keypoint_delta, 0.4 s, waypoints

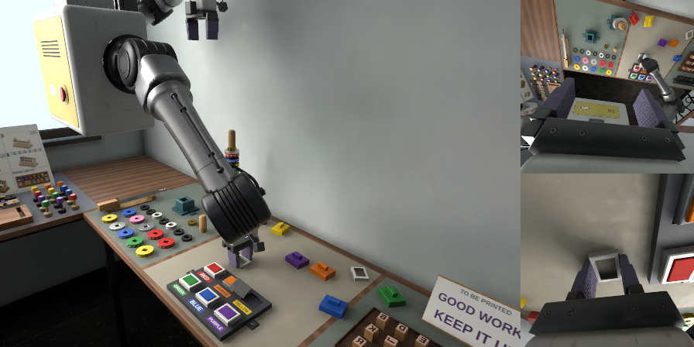R -47 568 839, 0 100 0, -73 0 -68, 38. L -184 -55 1132, 0 100 0, 69 0 -73, 94. Base. Camera 583, 1 34 94, 100 -2 0

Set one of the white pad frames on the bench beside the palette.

R500501500508500508492500493 L500500500
